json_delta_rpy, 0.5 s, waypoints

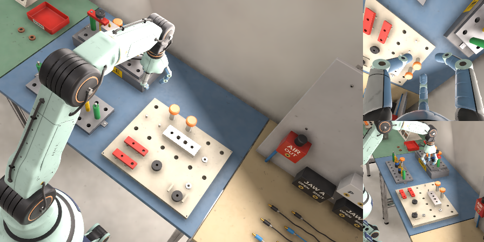R 535 0 213, 0 1 -100, 99 12 0, 55, tips 0 -35 146, 31 17 147, -31 18 146. Base. Camera -61 -377 1149, 48 18 -86, 57 -81 16

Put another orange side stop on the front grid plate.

{"arm": {"position": {"x": 32.0, "y": -90.4, "z": -62.5}, "rotation": {"roll": -0.2, "pitch": -0.3, "yaw": -12.5}, "thumb": {"thumb_x": 0.0, "thumb_y": 0.1, "thumb_z": 0.0}, "index": {"index_x": 0.1, "index_y": -0.1, "index_z": 0.0}, "middle": {"middle_x": -0.6, "middle_y": 0.1, "middle_z": 0.0}}, "base": {"forward": 0.0, "left": -0.1, "turn_left": 0.0}}
